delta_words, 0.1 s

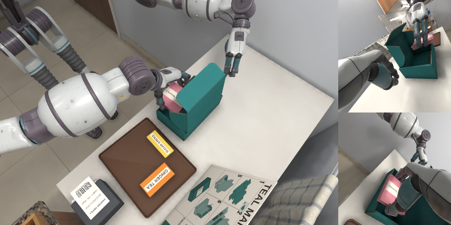R 10 696 421, 18 97 -14, 66 -2 75, 98, tips 21 0 153, 30 118 154, 6 120 154. L 238 708 541, -5 93 -37, 12 37 92, 0, tips 21 -50 153, 30 -64 155, 6 -63 154. Base. Camera 820, 0 89 45, 100 0 0

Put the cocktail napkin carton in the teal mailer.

R right 43 down 7 away 14 cw 1 tipright 1 close 15t501520501i500487501m500494500 L right 0 tipaway 0 open 1t501498500i500503499
